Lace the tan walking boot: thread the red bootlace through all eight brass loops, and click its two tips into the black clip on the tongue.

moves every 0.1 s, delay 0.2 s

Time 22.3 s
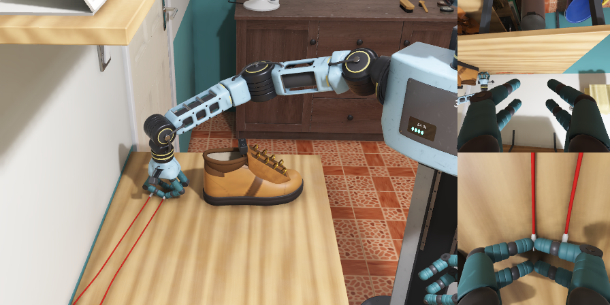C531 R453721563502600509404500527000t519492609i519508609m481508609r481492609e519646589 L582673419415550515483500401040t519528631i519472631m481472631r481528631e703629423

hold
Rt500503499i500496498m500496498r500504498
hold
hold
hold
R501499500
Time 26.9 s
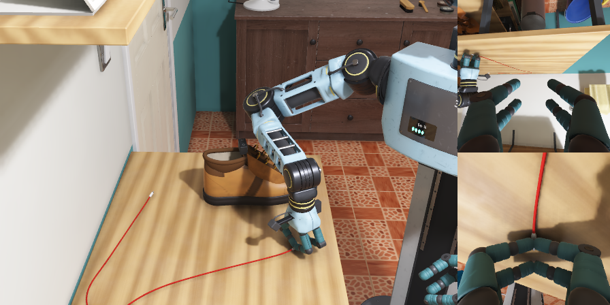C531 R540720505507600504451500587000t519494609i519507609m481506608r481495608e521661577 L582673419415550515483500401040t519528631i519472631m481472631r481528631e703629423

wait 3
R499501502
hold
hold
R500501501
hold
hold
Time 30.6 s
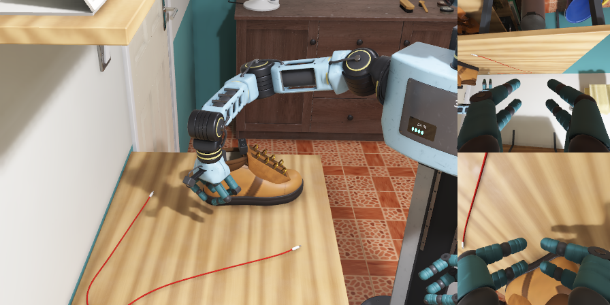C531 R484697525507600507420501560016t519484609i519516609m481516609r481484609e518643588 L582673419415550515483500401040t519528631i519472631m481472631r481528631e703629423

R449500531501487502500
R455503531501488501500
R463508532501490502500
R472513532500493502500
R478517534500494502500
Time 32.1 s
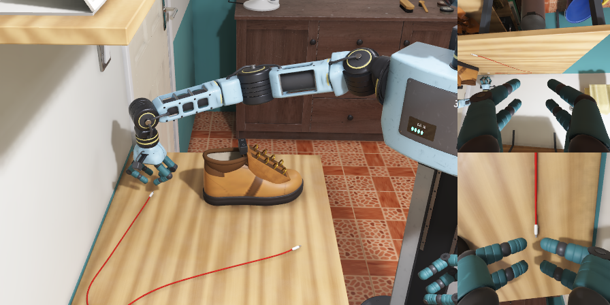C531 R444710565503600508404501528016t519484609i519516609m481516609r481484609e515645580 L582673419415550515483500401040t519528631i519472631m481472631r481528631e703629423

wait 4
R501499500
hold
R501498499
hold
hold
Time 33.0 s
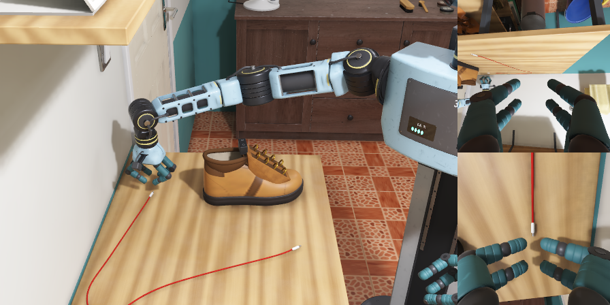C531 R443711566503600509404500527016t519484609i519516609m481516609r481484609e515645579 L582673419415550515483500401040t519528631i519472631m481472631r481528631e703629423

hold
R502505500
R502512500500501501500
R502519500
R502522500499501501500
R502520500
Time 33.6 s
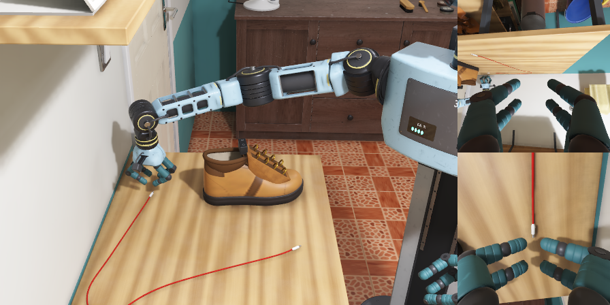C531 R443713566503600509404500527016t519484609i519516609m481516609r481484609e515646579 L582673419415550515483500401040t519528631i519472631m481472631r481528631e703629423

R502514501
R501508501
R501505501
R501502500
hold
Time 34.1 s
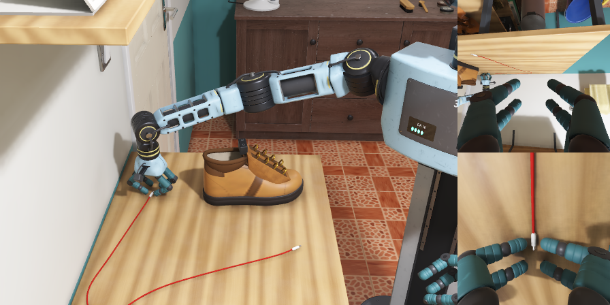C531 R443720566502600508404500528016t519484609i519516609m481516609r481484609e515648577 L582673419415550515483500401040t519528631i519472631m481472631r481528631e703629423

hold
Rt500504501i500496501m500495500r500505500
hold
Rt500504501i500496501r500505500
Rt500505500i500495500m500495500r500505499
Rt500505500i500495500m500495500r500505500
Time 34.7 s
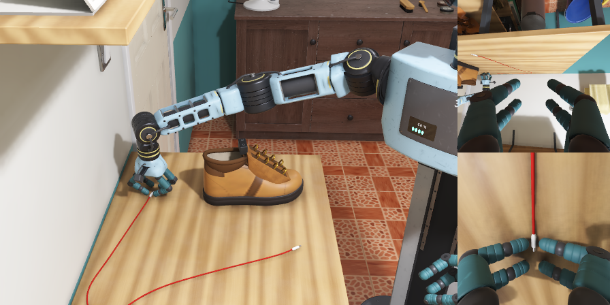C531 R443721566502600508404500528010t519487609i519514609m481513609r481487609e515649576 L582673419415550515483500401040t519528631i519472631m481472631r481528631e703629423

Rt500505500i500495500m500495500r500505500
Rt500500501i500500501m500495500r500505500
Rt500500499i500499499m500499499r500501499
Rt500501498i500497497m500498497r500502497
hold
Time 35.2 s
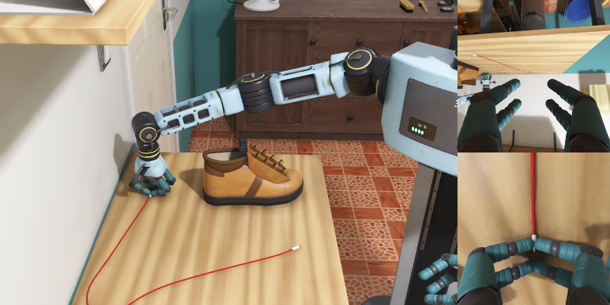C531 R443721566502600508404499528000t519493609i519509609m481507609r481493609e515649576 L582673419415550515483500401040t519528631i519472631m481472631r481528631e703629423

Rt500503499i500496498m500497497r500503497
Ri500497499r500503498
hold
hold
R501499501
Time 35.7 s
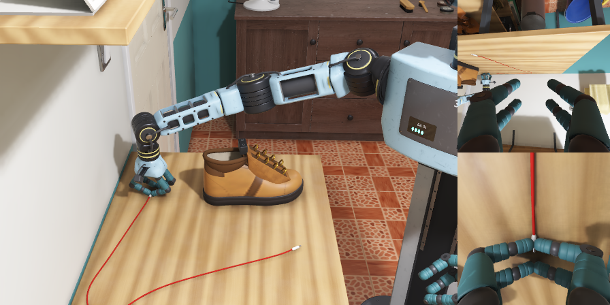C531 R443721566502600508404500528000t519493608i519508607m481507608r481494608e515649576 L582673419415550515483500401040t519528631i519472631m481472631r481528631e703629423

R501497501
R502494500
R502490499
R504485496
R505480492t500502499i500496498m500496498r500504498
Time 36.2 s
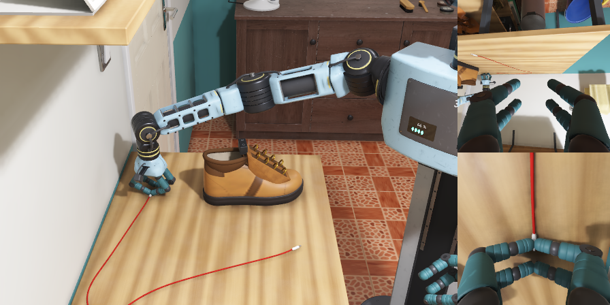C531 R443720566502600508404499528000t519494608i519508608m481507608r481494608e515648577 L582673419415550515483500401040t519528631i519472631m481472631r481528631e703629423

R507475488i500495497
R509471483t500503498m500495497r500505497
R511470480t500504497i500494496m500494496r500506496
R514470478
R517471474i500493495m500493495r500507495
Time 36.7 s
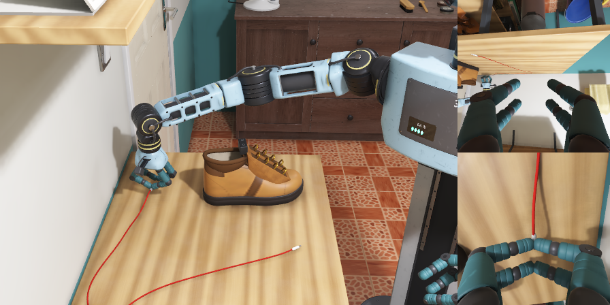C531 R445712562501600508404499528000t519494608i519507608m481506608r481494608e516645582 L582673419415550515483500401040t519528631i519472631m481472631r481528631e703629423

R520471471t500505496i500492495
R524473467500501499500
R526475464
R528476463500502499500
R529476463
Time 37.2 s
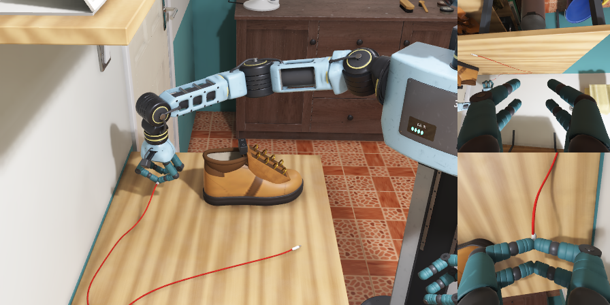C531 R452699550501600508404499528000t519494608i519507608m481506608r481495608e516642586 L582673419415550515483500401040t519528631i519472631m481472631r481528631e703629423

R533478466499502499500
R537482471
R544487478499502499500
R549491483
R554493487499502499500
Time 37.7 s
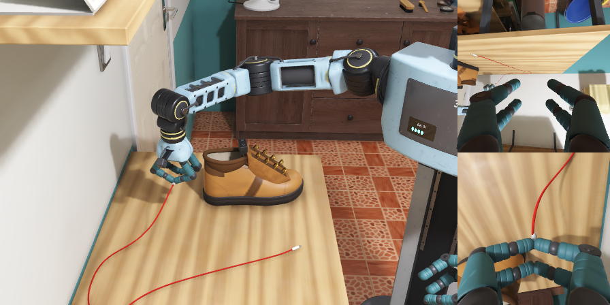C531 R465689534501600508405499530000t519494608i519507609m481506608r481495608e516641586 L582673419415550515483500401040t519528631i519472631m481472631r481528631e703629423

R556495489
R558496490498502499500
R558496491
R558496491499502499500
R557496490499502499500
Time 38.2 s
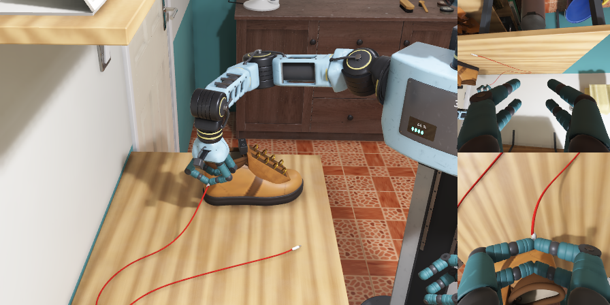C531 R487686528501600507405498533000t519494608i519507609m481506608r481495608e519639593 L582673419415550515483500402040t519528631i519472631m481472631r481528631e703629423

R556497490
R553497491499501498500
R545497493499501498500
R535497494
R522498496499501499500
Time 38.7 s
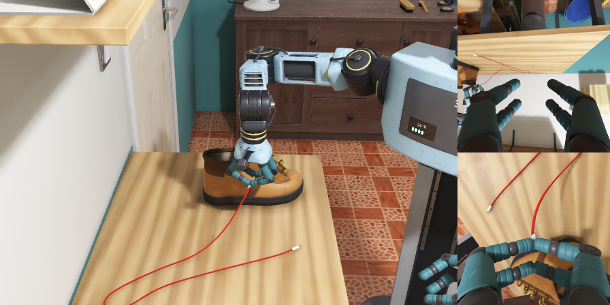C531 R512685523500600506406498535000t519494608i519507609m481506608r481495608e520638595 L582673419415550515483500401040t519528631i519472631m481472631r481528631e703629423

R512499498
hold
hold
hold
hold
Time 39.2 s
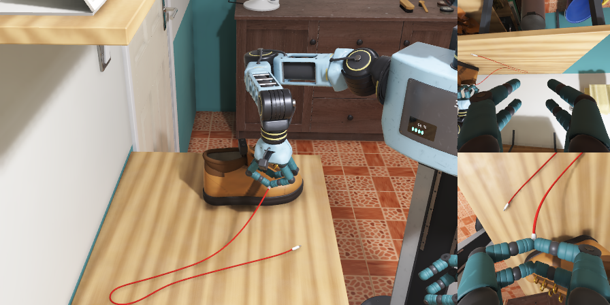C531 R521684521501600505407499536000t519494608i519507609m481506608r481495608e520639594 L582673419415550515483500401040t519528631i519472631m481472631r481528631e703629423

hold
R500500501
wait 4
R500500500 B500500499
R500500499500499500500 B499501497
R499500498 B499502496
R499499497t500505497i500492493 B499502495
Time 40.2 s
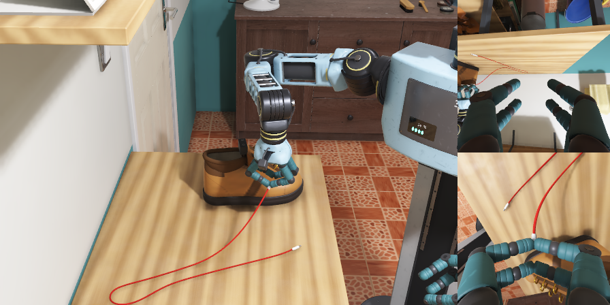C531 R521684521501600505407500536000t519494608i519507609m481506608r481495608e520639594 L582673419415550515483500402040t519528631i519472631m481472631r481528631e703629423

R499499495500499500500 B499502494
R498499494500498500500 B498503492
R497500493500497500500 B498503490
R497499492e496502491 B497504489
R497500491499497501500 B497504488
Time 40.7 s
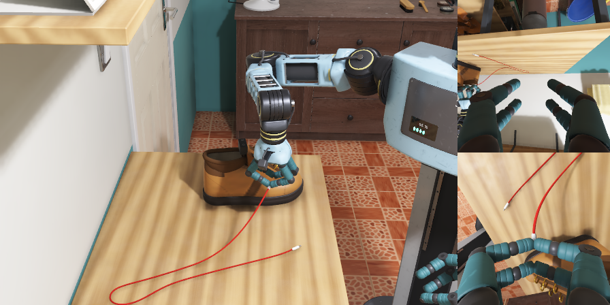C531 R521684521502600505407500536000t519494609i519507608m481506608r481495608e521640594 L580673420415550517480500402040t519528631i519472631m481472631r481528631e702629421

R496499490499497501500 B497505487
R496500488499496501500 B497505486
R495500488500496500500 B497505485
R495500487500496500500 B496505484
R494499486500496500500 B496506483
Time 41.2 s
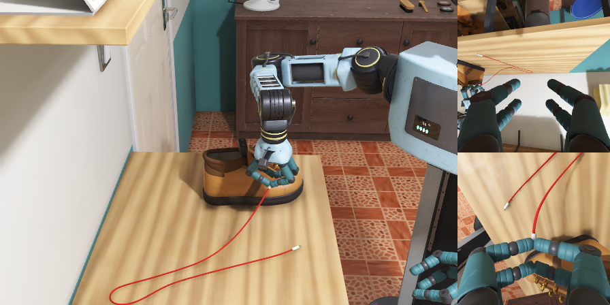C531 R521684521501600505407500536000t519494609i519507608m481506608r481495608e525641594 L578673422416550520476500403040t519528631i519472631m481472631r481528631e699629417

R494499485500496500500 B496507482
R495499484500496500500 B496507481
R494500483499495501500 B495507480
R494500483499495501500 B495507479
R493500483499495501500 B495508478
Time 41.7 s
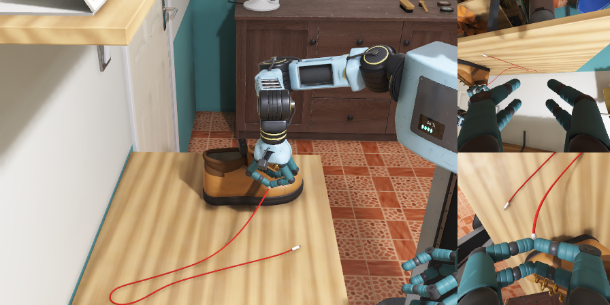C531 R522684521502600505407500536000t519494609i519507608m481506608r481495608e530644593 L575673425418550526469500405040t519528631i519472631m481472631r481528631e695629413

R493499482500495500500 B495508477
R493499481500494500500 B495508477
R493499480500494500500 B495508476
R492500480499494501500 B495509476
R492499480499494501500 B494509475
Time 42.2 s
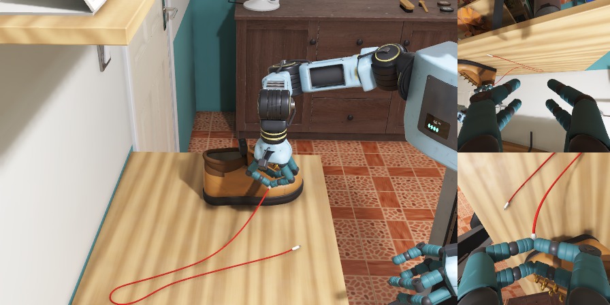C531 R522684521502600505407500536000t519494609i519507608m481506608r481495608e537646592 L571673429420550533462500408040t519528631i519472631m481472631r481528631e690629407

R493500479499494501500 B494509475
R493499479500494501500 B494509475
R492499479500494501500 B495509475
R491500479500494500500 B494509474
R491500479499494500500 B494509474
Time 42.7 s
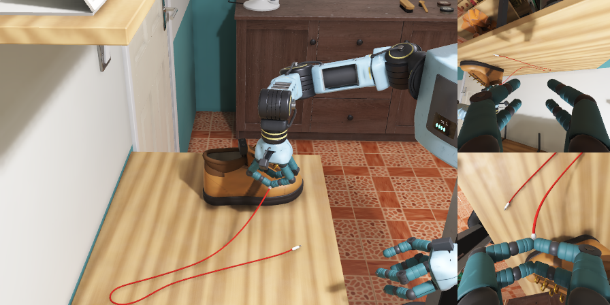C531 R522684521502600505407500536000t519494609i519507608m481506608r481495608e544647589 L567673434423550540453500412040t519528631i519472631m481472631r481528631e684629401

R492499479499494501500 B494509474
R493499479499494501500 B495509474
R492499479500494501500 B494509474
R492500479500494500500 B494509475
R492499479500494501500 B494508475
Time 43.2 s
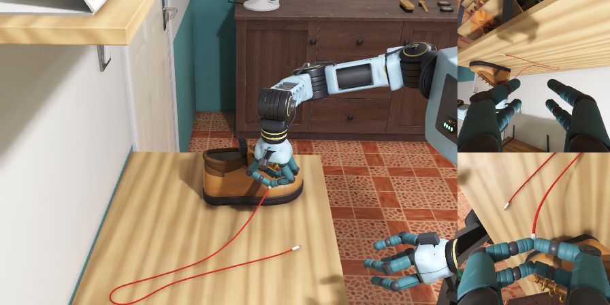C531 R522684521502600505407500536000t519494609i519507608m481506608r481495608e552647586 L563673439428550547445500416040t519528631i519472631m481472631r481528631e677629396

R493499480499494501500 B495508476
R492500481499494501500 B495509476
R492499481499494500500 B495509476
R493499480500494500500 B495508476
R494499481500494501500 B495508478
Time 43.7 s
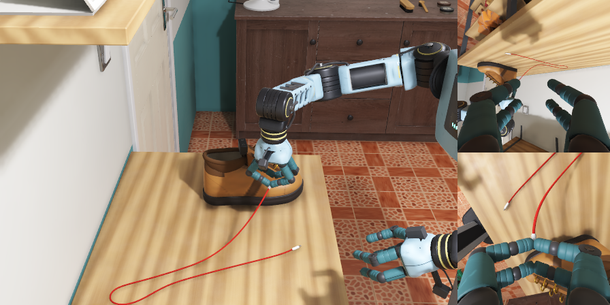C531 R521685521502600505407500536000t519494609i519507608m481506608r481495608e560645583 L560673445432550554438500422040t519528631i519472631m481472631r481528631e669629391

R493500483500495501500 B495508479
R493500483500495501500 B495507479
R494499483499495501500 B495507479
R494499484499495501500 B495507480
R495499486499496501500 B496506482
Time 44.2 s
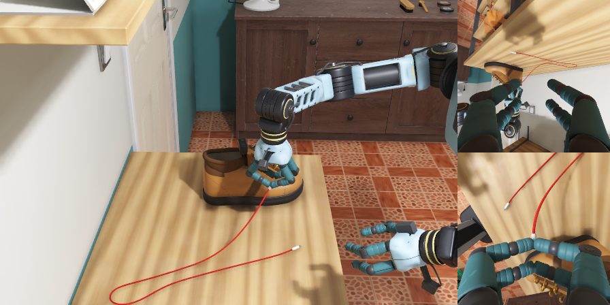C531 R522684521502600505407500536000t519494609i519507608m481506608r481495608e567643578 L558673450437550559432500427040t519528631i519472631m481472631r481528631e662629387

R495499487500496500500 B496506483
R495500488500496500500 B496506484
R495500487500496500500i500492495m500493495r500507495 B497505484
R496499488500497501500 B497505486
R496499490500497501500 B497505487
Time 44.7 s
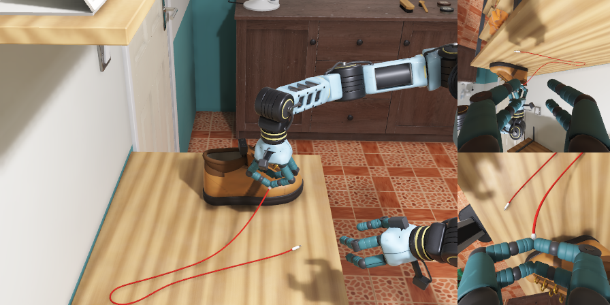C531 R522685521502600505407500536000t519494609i519507608m481506608r481495608e573641573 L557673454441550563427500432040t519528631i519472631m481472631r481528631e656629385

R497499491500497501500 B497504488
R498499492 B498503489
R497500494499498500500 B498503491
R498500495499498500500 B498503492
R498499495500498501500 B498503493
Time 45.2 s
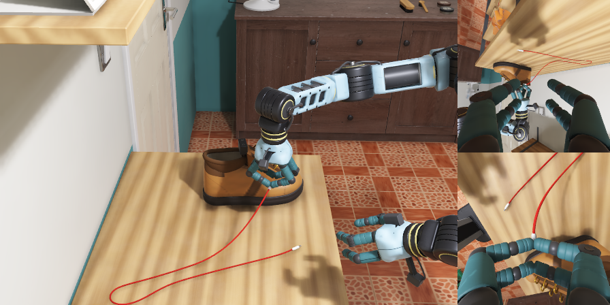C531 R522684521502600505407500536000t519494609i519507609m481506608r481495608e577639569 L556673457444550566424500435040t519528631i519472631m481472631r481528631e652629384

R500499496500498501500 B499502494
R500499497 B499501496
hold
R500499500 B500501499
hold
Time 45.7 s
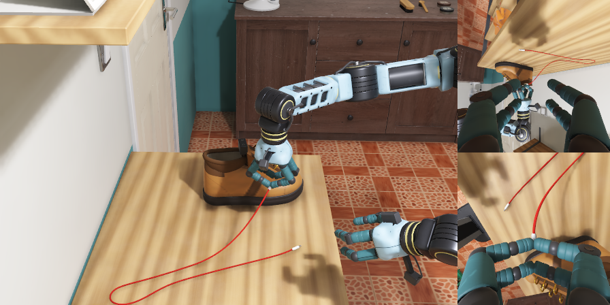C531 R522685521501600505407500535000t519494609i519507609m481506608r481495608e579638567 L555673458445550567423500437040t519528631i519472631m481472631r481528631e650629383

hold
hold
hold
R503496503500499500500
R504492504500498500500
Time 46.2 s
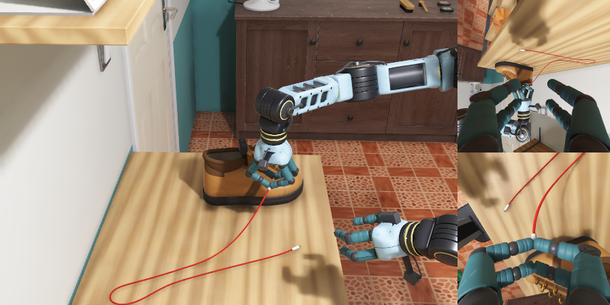C531 R521684520501600505407499536000t519494609i519507609m481506608r481495608e579638567 L555673458445550567423500437040t519528631i519472631m481472631r481528631e650629383

R507484506500496500500
R510477509500494500500
R513469511500492500500
R514465513500491500500e499482519
R514462514500490499500e500474520
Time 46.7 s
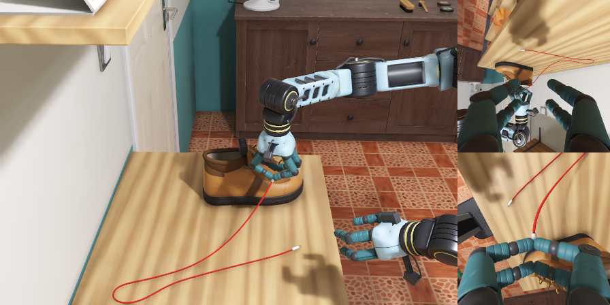C531 R523678522500600505405499531000t519494609i519507609m481506608r481495608e579637570 L555673458445550567423500437040t519528631i519472631m481472631r481528631e650629383

R515462515500490499500e501469520 L501499503e499498500
R515462515500490499500e503468520 L500499509e492498500
R516462515500490499500e504467518 L498499518e484497502
R515461515500490499500e506466516 L495499531
R515461515500490499500e508466514 L493499543e460489506
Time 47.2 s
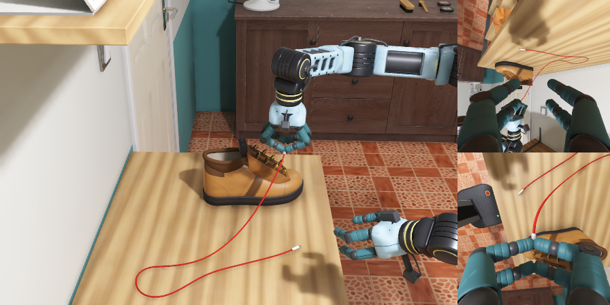C531 R529664527499600505402499517000t519494609i519507609m481506608r481495608e580627580 L555673459445550567423500437040t519528631i519472631m481472631r481528631e649628383

R515461515500490499500e509465513 L491498552e453489512
R515462515500490499500e511466512 L491498557
R515461515500490499500e512466510 L491497559
R515462514500490499500e514467509 L492497558
R515462513500490499500e515467507 L492497554
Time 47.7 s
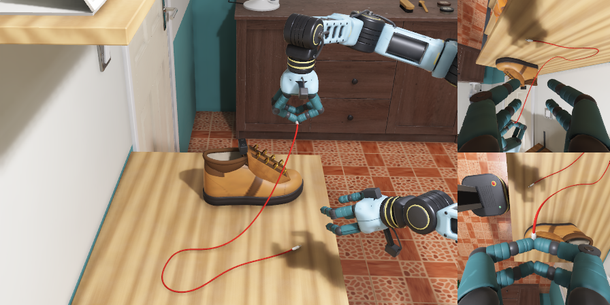C531 R536646534499600505400499500000t519494609i519507609m481506608r481495608e584612587 L551673480445551567423500437040t519528631i519472631m481472631r481528631e633625387

R515465512500491499500e515470505 L493497547
R512470511500492499500e513477504 L495498535
R510477509500494499500e510483502 L497498524
R506486505e506489500
R504493502e504492498 L500499505
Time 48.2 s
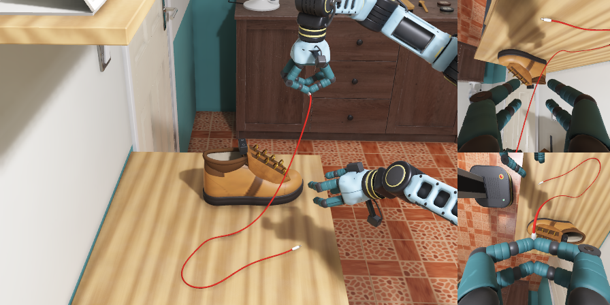C531 R541632538499600505401500487000t519494609i519507609m481506608r481495608e590598591 L548672499445551567422500437040t519528631i519472631m481472631r481528631e614628397

hold
hold
hold
hold
L501500500
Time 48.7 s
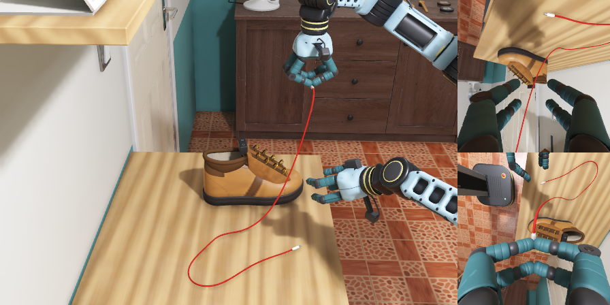C531 R542628540500600505401500484000t519494609i519507609m481506608r481495608e593594591 L548672502445550567423500437040t519528631i519472631m481472631r481528631e612629399

hold
hold
hold
L500500501
L494504507
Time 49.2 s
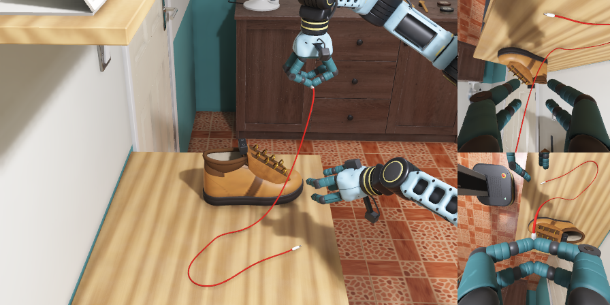C531 R542628540500600505401500484000t519494609i519507609m481506608r481495608e593594591 L548672502445550567423500437040t519528631i519472631m481472631r481528631e612629399

L486508515
L476514526
L468519533
L466521536e468513539
L468521535e472512539
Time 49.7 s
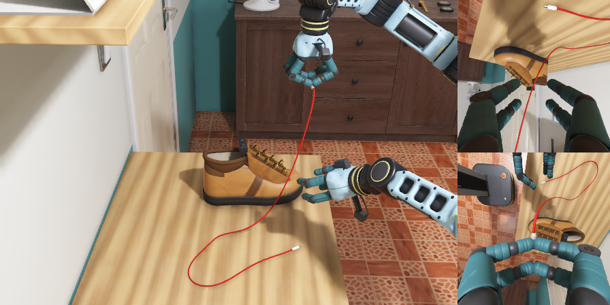C531 R543628540500600505401500484000t519494609i519507609m481506608r481495608e593595591 L542675508445550567423500437040t519528631i519472631m481472631r481528631e607631403

L473521531e477512537
L478519527t500495500i500506500m500506500r500494500
L483516522
L487511516t500495500r500494500
Ri500492493 L493506509t500498499r500498499
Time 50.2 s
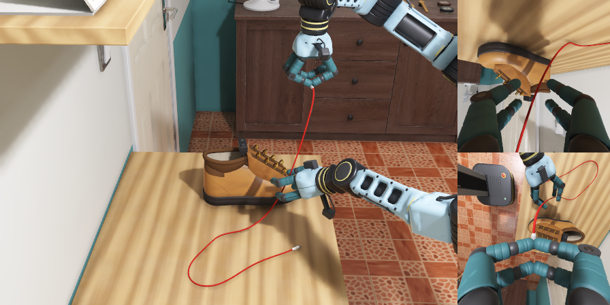C531 R542628540500600505401500484000t519494609i519507609m481506608r481495608e593594591 L530684522445550567422500437039t519527631i519473631m481473631r481527631e596637420

Lt500495499i500507498m500507498r500493498
Lt500497500i500503500m500503500r500498500
Lt500497500i500505499m500505499r500495499
L501500500t500497501i500503501m500503501r500497501
Lt500496500i500504500m500504500r500496500
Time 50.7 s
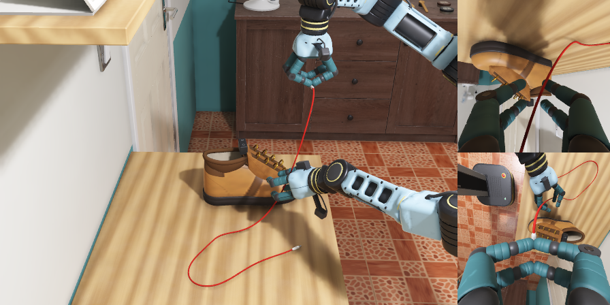C531 R543628540500600505401500484000t519494609i519507609m481506608r481495608e593594591 L526687526445550567423500437023t519520631i519481631m481481631r481519630e593639425

Lt500496500i500504500m500504500
Lt500495500i500505500m500505500r500496500
Lt500495500i500504500m500504500r500496500
Lt500495500i500504500m500504500
Lt500495500i500504500m500504500r500496500
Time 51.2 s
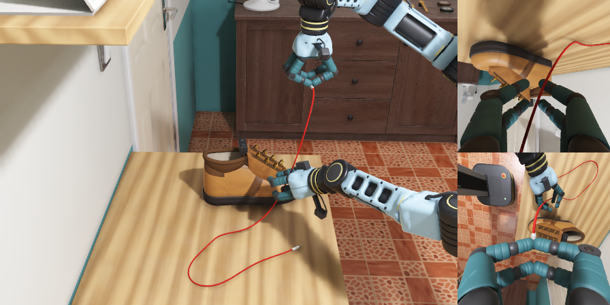C531 R542628540500600505401500484000t519494609i519507609m481506608r481495608e593595591 L526687526445550567423500437011t519514631i519486631m481486631r481514631e593639425

Lt500495500i500504500m500504500r500496500
Lt500495500i500504500m500504500r500496500
Lt500495500i500504500m500504500r500496500
Lt500495500i500504500m500504500r500496500
Lt500495500i500505500m500504500r500496500
